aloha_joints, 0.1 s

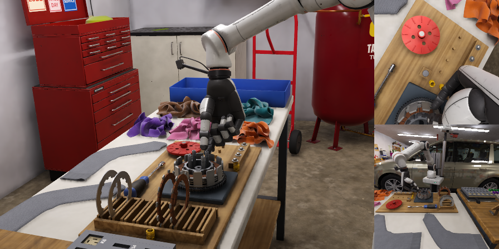R joints 3 35 81 -13 88 44, 651 76 98, -23 75 -63, 6 -63 -77, 0, tips 21 51 176, 22 82 178, 10 63 96, -15 58 85, -31 57 77. Torso joints 453. Base. Camera 11 933 506, 61 -74 -30, -78 -63 -4
[0.059, 0.610, 1.407, -0.235, 1.542, 0.776, 0.00, 0.021, 0.051, 0.176, 0.022, 0.082, 0.178, 0.010, 0.063, 0.096, -0.015, 0.058, 0.085, -0.031, 0.057, 0.077, 0.453, 0.000, 0.000, 0.000]

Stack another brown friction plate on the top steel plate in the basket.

[0.046, 0.603, 1.426, -0.245, 1.503, 0.811, 0.01, 0.021, 0.050, 0.176, 0.022, 0.082, 0.178, 0.009, 0.063, 0.102, -0.014, 0.056, 0.090, -0.030, 0.056, 0.084, 0.453, 0.000, 0.000, 0.000]
